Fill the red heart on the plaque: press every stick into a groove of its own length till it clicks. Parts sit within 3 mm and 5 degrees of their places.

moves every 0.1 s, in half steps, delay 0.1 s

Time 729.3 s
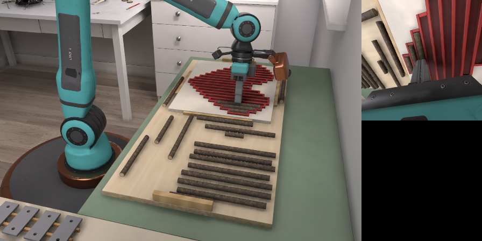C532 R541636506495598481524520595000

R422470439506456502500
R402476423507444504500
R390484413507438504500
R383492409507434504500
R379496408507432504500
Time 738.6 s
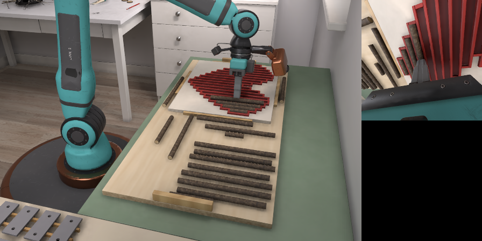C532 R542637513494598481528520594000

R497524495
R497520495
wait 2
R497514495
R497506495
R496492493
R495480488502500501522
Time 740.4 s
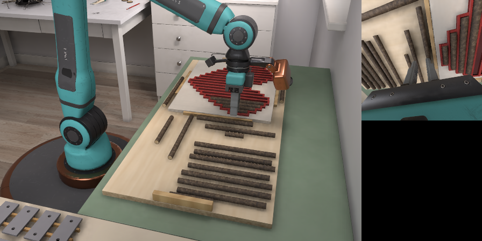C532 R536632479497599489528511595022

R469498351507500498500
R469498351507500498500
R469500351507500496500
R471504354507500496500
R472508362507500498500
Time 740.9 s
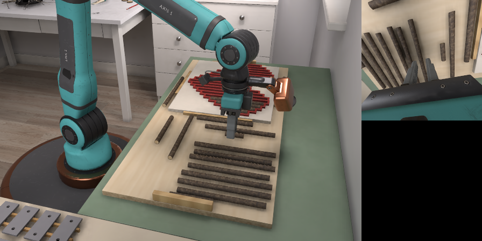C532 R530633447499600496528504596022

R474514376507500498500
R479518402
R484520428504500499500
R490518457
R494516479
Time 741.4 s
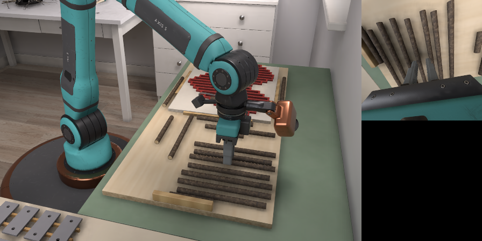C532 R526636429500600500528500596022

R498510493
R498504499
hold
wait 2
R499506502
R499516504
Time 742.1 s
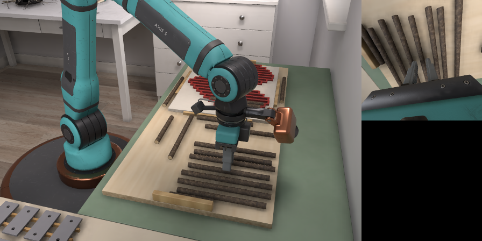C532 R526638427500600500528500596022

R499524504
R499524504
R498518501
R499512502498498499500
R498506501
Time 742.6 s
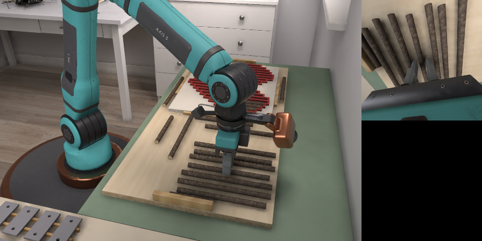C532 R526642427500600500528500596022

R499502502
R498500501
hold
R498498501500500500478
hold
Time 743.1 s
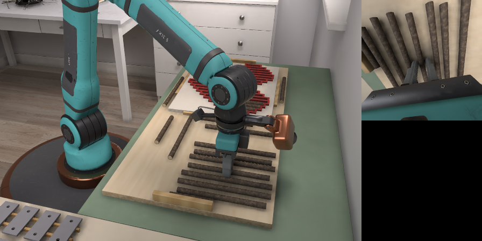C532 R526643427500600500528500596018

hold
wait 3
R499488502
R499478502
R501460511
R501448523
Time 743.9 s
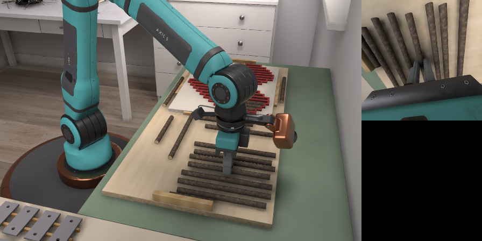C532 R526641428500600500528500596012

R507442548498500499500
R511444574496500501500
R517458605493500502500
R521470627491500502500
R523484640491500502500
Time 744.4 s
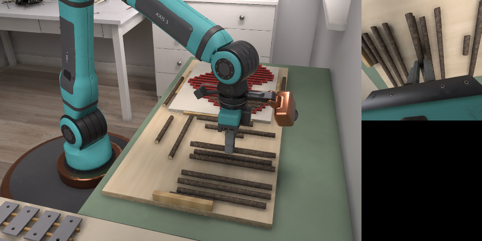C532 R529632442499600497528504596012

R523490647491500502500
R522496649493500502500
R524496651493502502500
R524498651493500502500
R524498651493500502500
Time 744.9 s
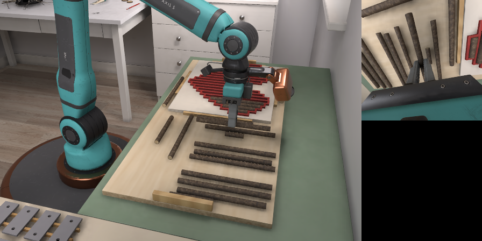C532 R533631467497600491528509596012

R524496651491500502500
R524498651491500502500
R524498651491500502500
R524502649493500502500
R523508638493500502500
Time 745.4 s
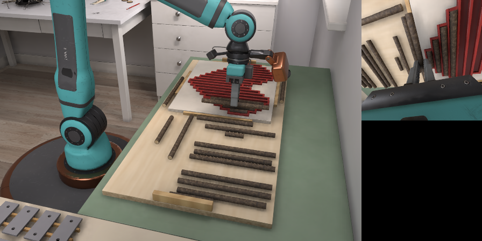C532 R539631498496599484528516595012

R521514625495500503500
R516518601496500501500
R511518574
R505516545498502499500
R501514523
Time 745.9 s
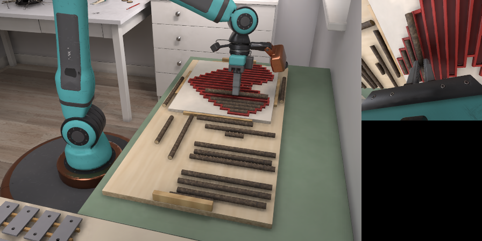C532 R542634516495598481527520594012

R502510509
R499506502
hold
hold
hold
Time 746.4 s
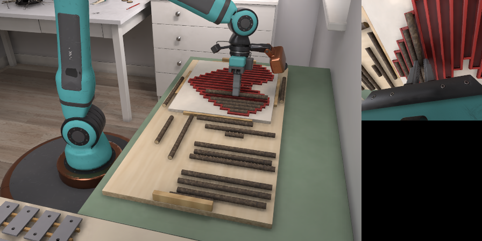C532 R542636518495598481528520594012

R498506499500498500500
R498512499
R498516501
R498514501
hold
R500502500500500500510
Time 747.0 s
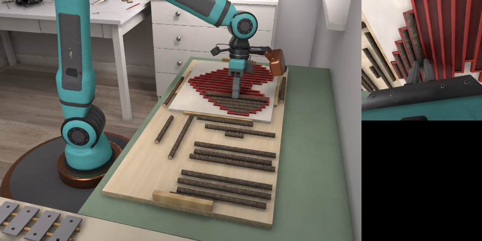C532 R542639518494598481527520594012

R500502500500500500506
hold
hold
R500498500
R499486502
R501474504
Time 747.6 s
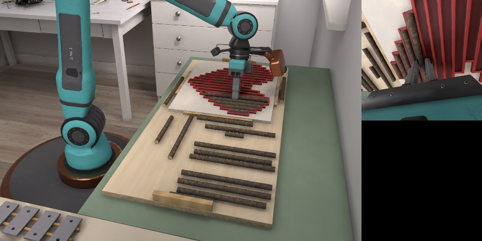C532 R542639518494598481527520594018

R500472506
R498476506
hold
R498496501500500500482
R498504499
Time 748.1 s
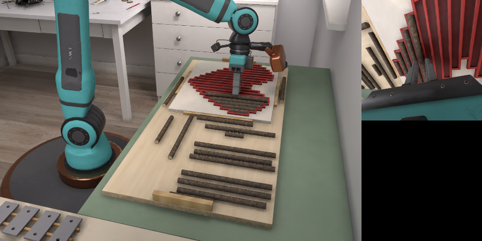C532 R542635519494598481527520594015

R499510498
R497520495
R497526495
R495526494
R495526494
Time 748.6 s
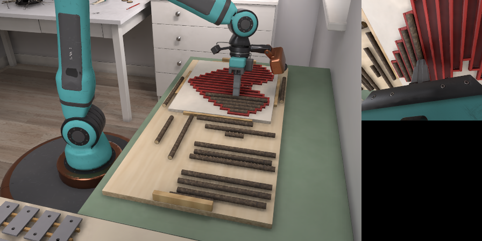C532 R542638519495598481527520594000

hold
R497520495
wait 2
R497514495
R495506494
R496492493
R495480488500500500522
R493468473502500499500
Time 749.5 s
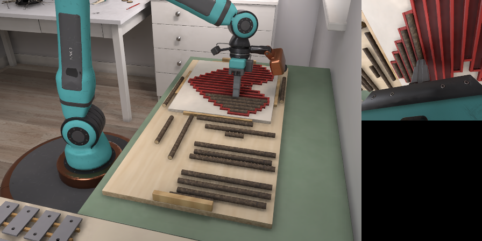C532 R542638518494598481527520594000

R492460458
R487466431505500497500
R486476406507500498500
R482488384509500497500
R481492373511500497500
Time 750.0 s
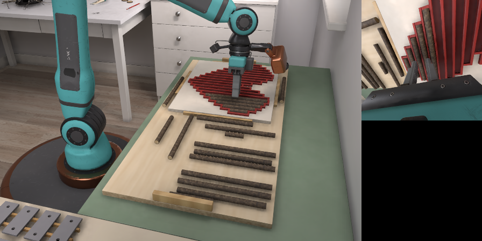C532 R541633507495599484528517595022

R479496367509500497500
R480496365509500497500
R480498363509500497500
R480498365509500497500
R478500364509500497500
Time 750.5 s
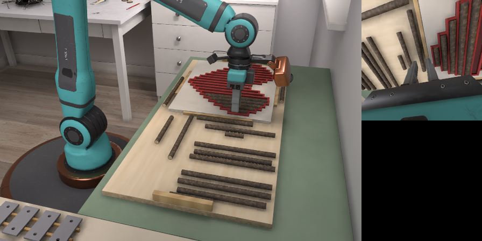C532 R537632482497600492528509596022

R479504367509500497500
R481508373509500497500
R482514386509500498500
R485518410
R488520434504500499500
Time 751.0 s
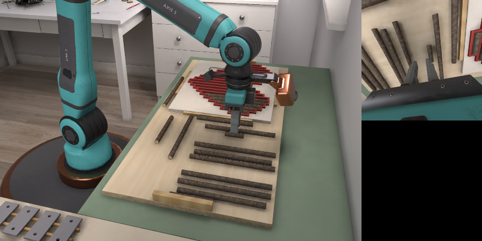C532 R534634457499600499528501596022

R493518460
R496516480
hold
R498504499
R498502501
